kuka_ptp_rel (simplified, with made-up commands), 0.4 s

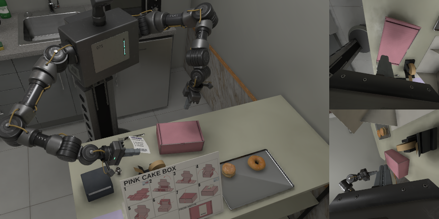R joints 64 58 -75 100 -23 21 -23, 590 -202 204, 34 88 -33, -15 -30 -94, 0. L joints 117 20 -125 94 -54 33 43, 541 152 222, -12 -17 -98, 83 -55 0, 0. Torso joints 792. Base. Camera 1163 -616 1194, -50 49 -71, 67 74 5

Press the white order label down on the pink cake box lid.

R: PTP_REL {A1 -0.17, A2 -9.61, A3 0.28, A4 4.60, A5 0.03, A6 -16.45, A7 4.21}
R: GRIP(0.0)
